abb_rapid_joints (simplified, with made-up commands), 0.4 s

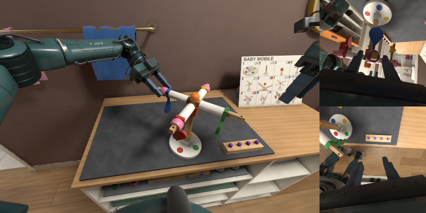R joints 125 61 -94 105 -67 106 17, 403 -289 1157, 6 4 -100, 50 -87 0, 48. L joints 107 26 -111 66 -17 81 90, 502 43 1089, -38 -71 -60, 88 -47 1, 48. Torso joints 384. Base. Head 7 39. Camera 115 10 1323, 77 9 -63, 12 -99 0
T_ROB_R: MoveAbsJ [124.8,61.1,-94.5,104.9,-67.3,106.1,17.2], v10, fine, tool0;
T_ROB_R: g_MoveTo 48.0;
T_ROB_L: MoveAbsJ [107.2,26.2,-111.4,65.6,-16.8,80.5,89.7], v10, fine, tool0;
T_ROB_L: g_MoveTo 47.7;
Set_torso [383.5];
Set_base [0.0,0.0,0.0];
Set_head [6.8,38.8];

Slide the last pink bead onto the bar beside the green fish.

T_ROB_R: MoveAbsJ [123.9,60.7,-94.5,104.8,-68.0,104.8,16.6], v10, fine, tool0;
T_ROB_L: MoveAbsJ [107.3,26.3,-111.3,64.4,-16.8,81.9,89.5], v20, fine, tool0;
Set_head [6.7,38.8];
